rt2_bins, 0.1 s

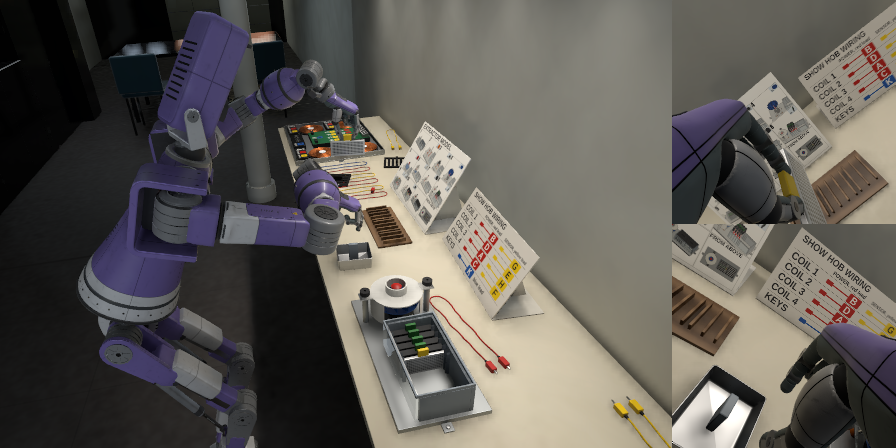R 489 119 148, 0 0 -100, 99 -11 0, 27, tips 15 18 125, 15 76 126, 6 44 74, -10 40 66. L 541 318 368, 0 0 -100, -99 14 0, 12, tips 15 -28 124, 16 -64 126, 7 -45 63, -10 -43 56. Base. Camera 248 -1122 883, 14 86 -49, 98 -20 -6

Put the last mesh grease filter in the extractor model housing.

0 128 132 121 128 128 127 185 128 128 128 128 128 128 128 128 128 128 128 128 128 128 128 128 128 128 255 128 128 128 128 128 128 128 128 128 128 128 128 128 128 128
